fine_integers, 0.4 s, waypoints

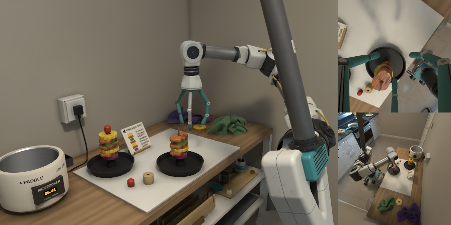R 563 -163 988, 0 1 -100, -100 2 0, 85, tips 0 -49 200, 42 24 200, -43 25 200. Base. Camera -104 776 1411, 61 -73 -31, -77 -63 -4
56251,-16293,98773,-21947,22389,85,8497,0,-4889,19961,4223,2408,19995,-4251,2469,19956,0,0,0

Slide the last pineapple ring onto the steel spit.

63669,-30294,94284,-22831,21532,-15,8647,0,-4939,19961,4293,2453,19995,-4336,2527,19955,-6,7,-2
